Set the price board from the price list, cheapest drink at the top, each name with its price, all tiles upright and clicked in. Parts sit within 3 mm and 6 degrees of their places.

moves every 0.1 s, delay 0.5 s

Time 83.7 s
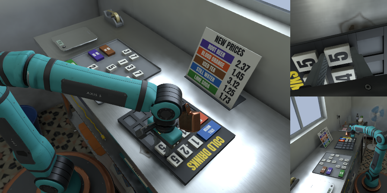C545 R520679364500600500432500574043

R500495500
R499489500
R498481502
R495475504500499500500
R488474512500495500500
R477478524500491500500
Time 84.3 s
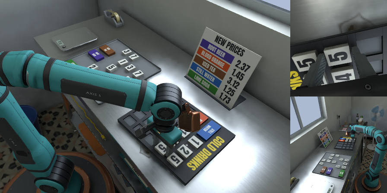C545 R520679364500600500432500574050

R464485539500486500500
R453492552500481500500
R445496559500478500500
R442499563501476500500
R443499562501477500500
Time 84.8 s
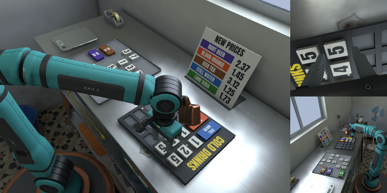C545 R518670366500600500430500571050

R446500558501478501500
R449500555501479501500
R452500552501480501500
R454499551501481501500
R455499549501482501500
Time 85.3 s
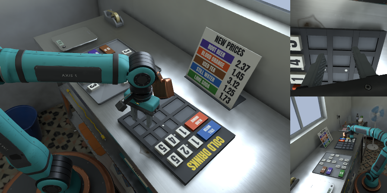C545 R497668390500600499412501548050

R456499549501482501500
R456500548502482500500
R456500548502482500500
R456500548501482501500
R457500548501483501500
